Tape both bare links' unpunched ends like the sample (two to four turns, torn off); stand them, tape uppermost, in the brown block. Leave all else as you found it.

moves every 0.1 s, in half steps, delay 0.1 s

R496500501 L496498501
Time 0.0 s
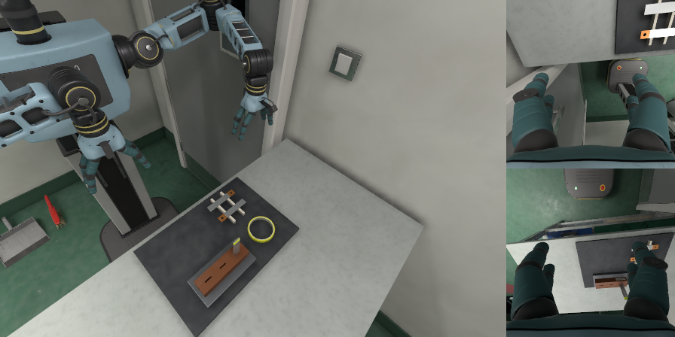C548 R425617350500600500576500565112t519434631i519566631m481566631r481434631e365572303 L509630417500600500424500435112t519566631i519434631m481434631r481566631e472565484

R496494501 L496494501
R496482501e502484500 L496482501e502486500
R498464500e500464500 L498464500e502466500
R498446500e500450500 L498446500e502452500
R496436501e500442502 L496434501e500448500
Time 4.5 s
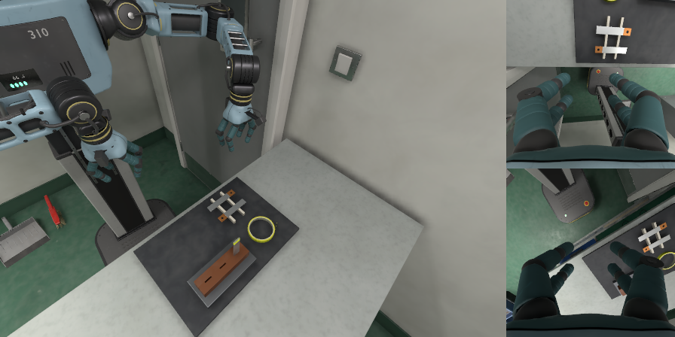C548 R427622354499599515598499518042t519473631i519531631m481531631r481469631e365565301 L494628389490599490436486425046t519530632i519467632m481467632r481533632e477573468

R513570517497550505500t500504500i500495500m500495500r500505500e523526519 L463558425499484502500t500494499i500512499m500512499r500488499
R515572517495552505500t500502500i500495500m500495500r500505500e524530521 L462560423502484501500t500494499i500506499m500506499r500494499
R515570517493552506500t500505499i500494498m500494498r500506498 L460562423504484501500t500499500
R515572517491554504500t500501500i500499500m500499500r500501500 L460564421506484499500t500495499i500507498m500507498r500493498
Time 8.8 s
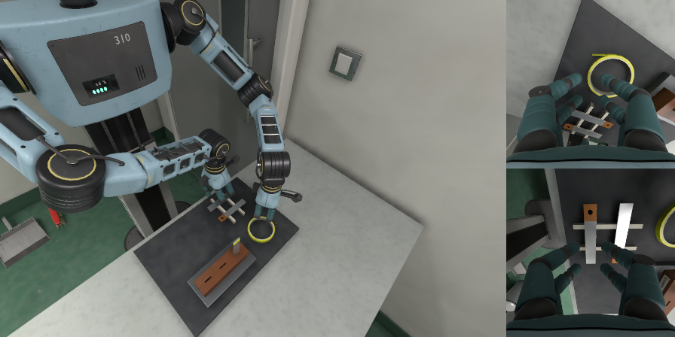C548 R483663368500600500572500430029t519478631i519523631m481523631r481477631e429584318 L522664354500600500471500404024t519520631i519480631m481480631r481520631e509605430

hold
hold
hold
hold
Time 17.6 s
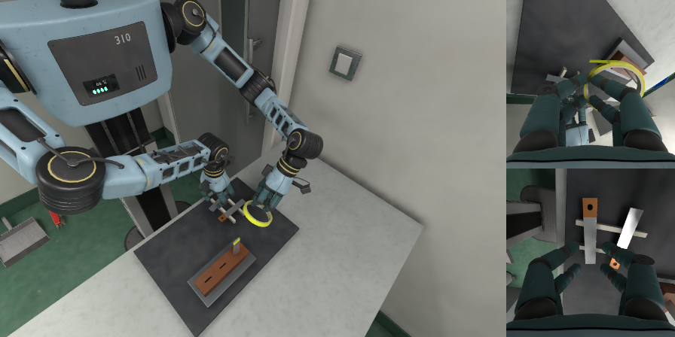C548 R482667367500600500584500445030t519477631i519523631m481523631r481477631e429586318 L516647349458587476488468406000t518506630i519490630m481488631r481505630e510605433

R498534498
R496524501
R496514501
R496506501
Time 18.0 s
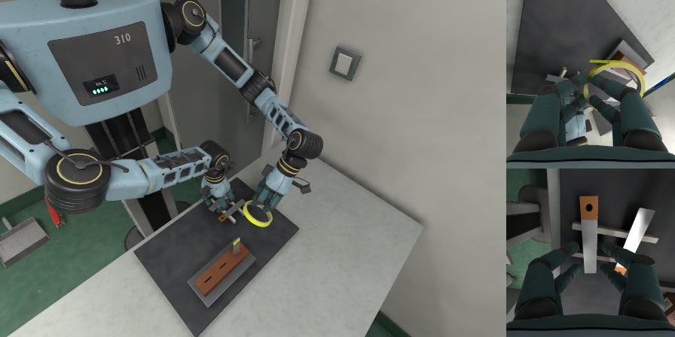C548 R482672367500600500583500445030t519477631i519523631m481523631r481477631e428589320 L516647349458587476488468406000t518506630i519490630m481488631r481505630e510605433

hold
R498500498
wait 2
Rt500501500i500498500m500499500r500501500
Rt500505499i500493498m500494498r500507498 Lt501481490i499533477m499533480r499471480
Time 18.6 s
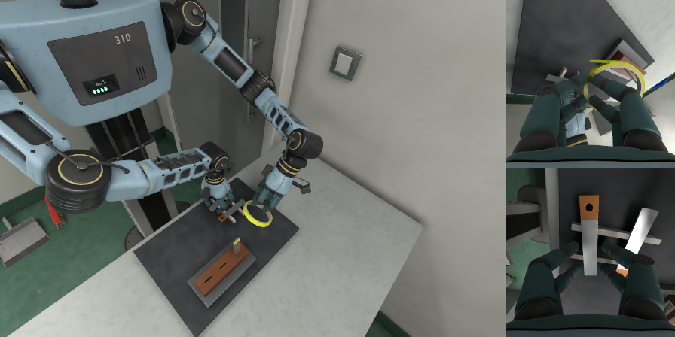C548 R482673367500600500583500445029t519477631i519523631m481522631r481477631e428589320 L516647349458587476488468406000t518506630i519490630m481488631r481505630e510605433

Rt500504500i500496500m500496500r500504500 Li499533477m499533480r499471480
Rt500505499i500492498m500492498r500508498 Li499533477m499533480r499471480
Rt500501501i500500501m500499501r500500501 Lt501481489i499533477m499533480r499472480
Rt500500501 Li499533477m499533480r499472480
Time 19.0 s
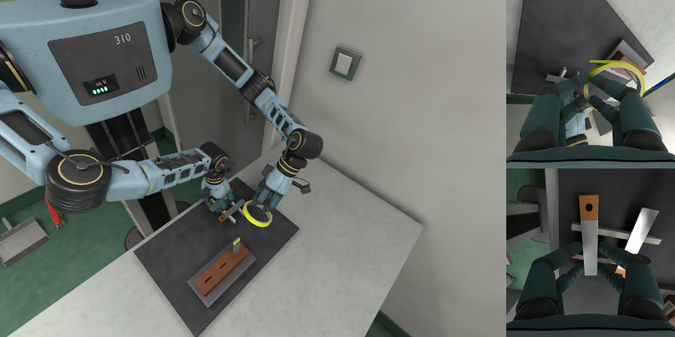C548 R482673367500600500583500445019t519482631i519517631m481517630r481483630e428589320 L516647349458587476488468406000t518506630i519490630m481488631r481505630e510605433

Rt500501500i500499500m500499500r500501500 Li499533477m499533480r499471480
Rt500507497i500490497m500491497r500510497 Li499533477m499533480r499471480
Rt500512496i500483494m500484494r500517494 Li499533477m499533480r499471480
Rt500517492i500474487m500475488r500526487 Li499533477m499533480r499472480
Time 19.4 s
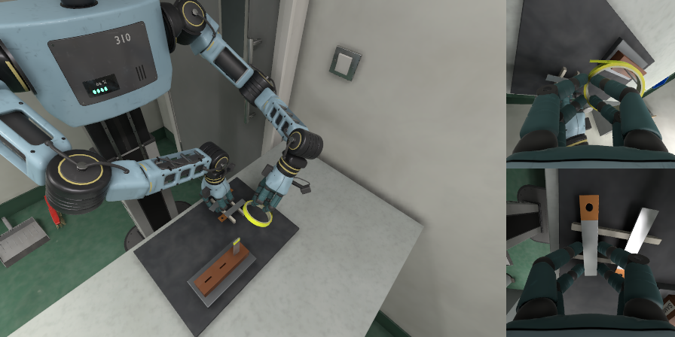C548 R482673366500600500583500445015t519484630i519515631m481516630r481484631e428589320 L516647349458587476488468406000t518506630i519490630m481488631r481505630e510605433

Rt500521490i500468481m500468482r500532482 Li499533477m499533480r499472480
Rt500521490i500468481 Li499533476m499532480r499471480
Li499533476m499532480r499471480
Ri500468481 Li499533476m499532480r499471480
Li499533477m499532481r499472480
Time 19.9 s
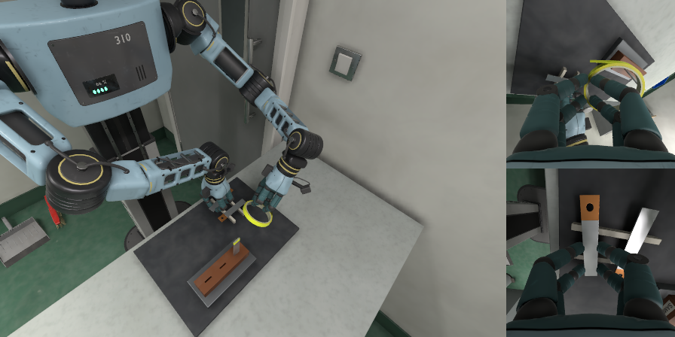C548 R482673367500600500583500445014t519485630i519515630m481515630r481485630e428589320 L516647349458587476488468406000t518506630i519490630m481488631r481505630e510605433

Li499533477m499532481r499472480
Li499533476m499532480r499471480
R498494500 Li499533476m499532480r499471480
R496488501 Li499533476m499532480r499471480
R496482501500502500500 Li499533476m499532480r499472480
R494480501500506500500 Li499533476m499532480r499471480
R492486499500512500500e501490494 Li499533476m498532480r499471480
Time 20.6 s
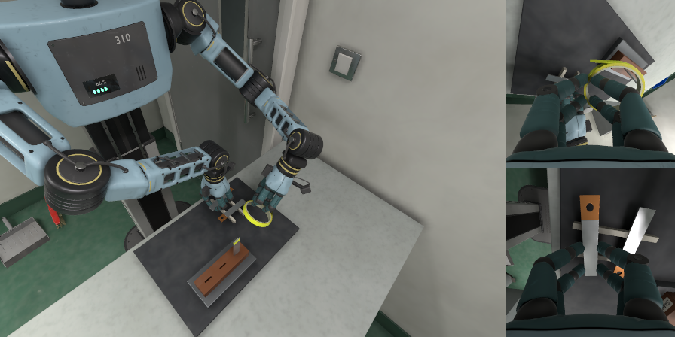C548 R481671367500600500583500444014t519485630i519515630m481515630r481485630e428588319 L516647349458587476488468406000t518506630i519490630m481488631r481505630e510605433

R490492499500518500500 Li499533477m498532481r499471480
R488496500500522500500 Li499533477m498532481r499471480
R488500500500524500500 Li499533477m498532481r499471480
R490508499500518500500 Li499533477m498532481r499471480
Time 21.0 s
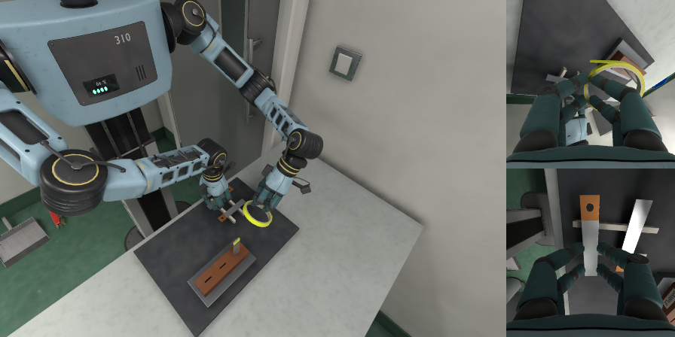C548 R480670367500600500575500434014t519485630i519515630m481515630r481485630e428587318 L516647349458587476488468406000t518506630i519490630m481488631r481505630e509605433

R492516499500510500500 Li499533476m498532480r498472480
R494516499 Li499533476m498532480r498472480
R496514501 Li499533476m498532481r498471480
Li499533476m498532481r498471480
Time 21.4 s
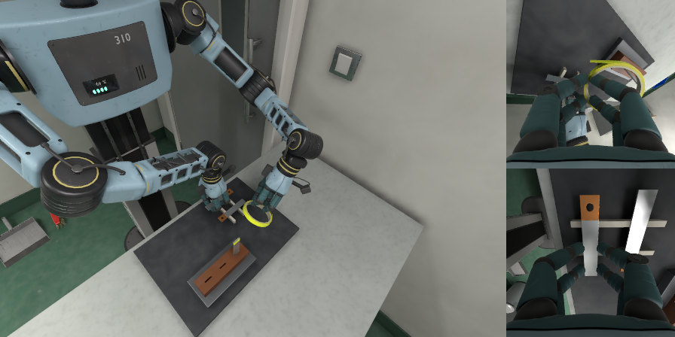C548 R479673366500600500572500431014t519485630i519515630m481515630r481485630e427589318 L516647349458587476488468406000t518506630i519490630m481488631r481505630e509605433

Li499533476m498532481r498471480
Li499533476m498532481r498471480
Li498533476m498532481r498471480
Li498533476m498532481r498471480
Rt500515494i500474487m500475487r500524488 Li498533476m498532481r498471480
Rt500505499i500491497m500491497r500509497 Li498533476m498532481r498471480
Rt500499500i500501500m500501500r500499500 Li498533476m498532481r498471480
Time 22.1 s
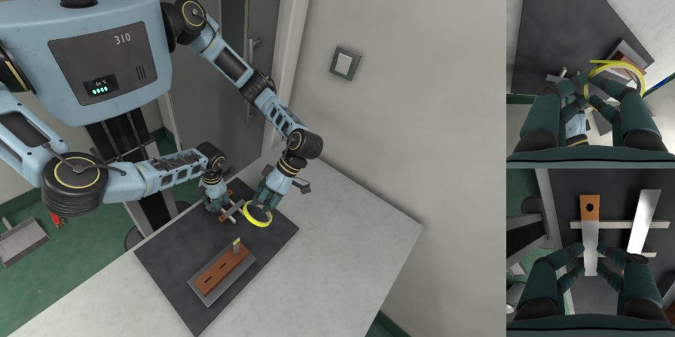C548 R479673366500600500572500431015t519485630i519515631m481515630r481485630e427589318 L516647349458587476488468406000t518506630i519490630m481488631r481505630e509605433

Rt500497500i500503500m500503500r500497500 Li498533476m498532481r498471480
Rt500496500i500505500m500505500r500495500 Li498533476m498532481r498471480
Rt500493500i500508500m500507500r500493500 Li498533476m498532481r498471480
Li498533476m498532481r498471480
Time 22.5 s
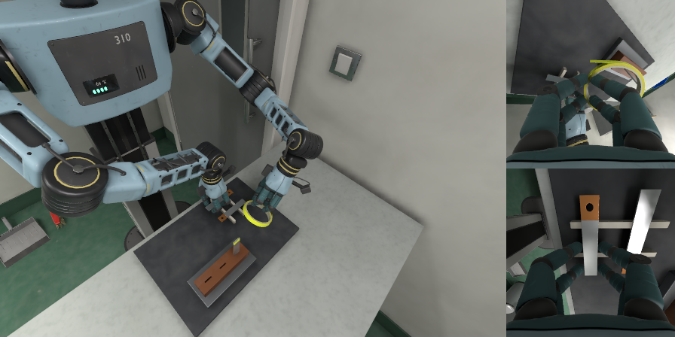C548 R479673366500600500572500431025t519480630i519520631m481521631r481480631e427589318 L516647349458587476488468406000t518506630i519490630m481488631r481505630e509605433

Ri500504500 Li498533476m498532481r498471480
Li498533476m498532481r498471480
R498494500 Li498533476m498532481r498471480
R498490500 Li498533476m498532481r498471480
R498484500 Li498533476m498532481r498471480
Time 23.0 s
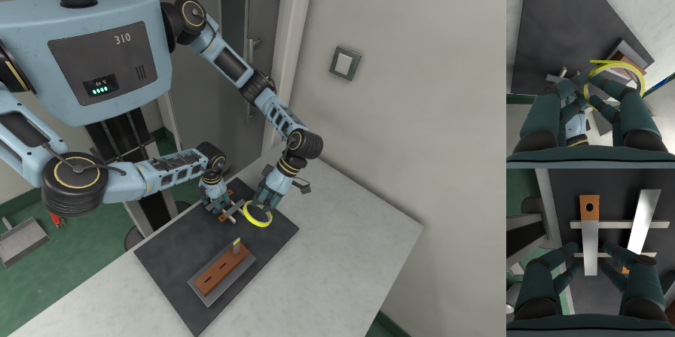C548 R479673366500600500572500431032t519476630i519524631m481524631r481476631e427589318 L516647349458587476488468406000t518506630i519490630m481488631r481505630e509605433

R498480502 Li498533476m498532481r498471480
R503484506 Li498533476m498532481r498471480
R508494511 Li498533476m498532481r498471480
R507506509 Li498533476m498532481r498471480
